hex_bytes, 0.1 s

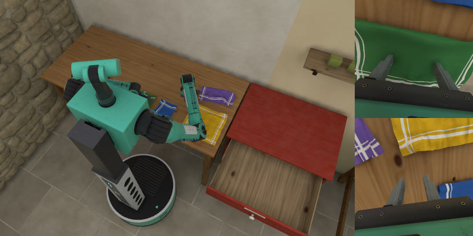R 17 1526 1094, 0 100 -1, -46 0 -89, 38. L -331 1572 1063, 1 100 0, -46 0 -89, 84. Base. Camera 2385, -3 85 52, 100 4 0

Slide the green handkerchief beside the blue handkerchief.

800800800800800800A768017FF7878008008003CB800800800
